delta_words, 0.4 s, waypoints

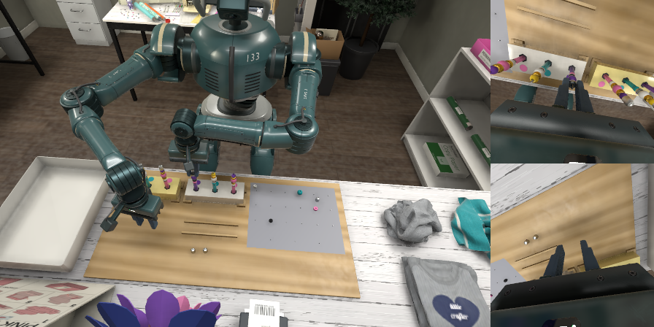R -250 706 361, 0 100 0, -97 0 23, 32. L -143 701 537, -1 100 0, -100 -1 6, 14. Base. Camera 1647, 3 77 64, 100 -3 0

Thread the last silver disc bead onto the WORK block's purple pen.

R right 0 L down 3 tipaway 0 close 3 B500500500
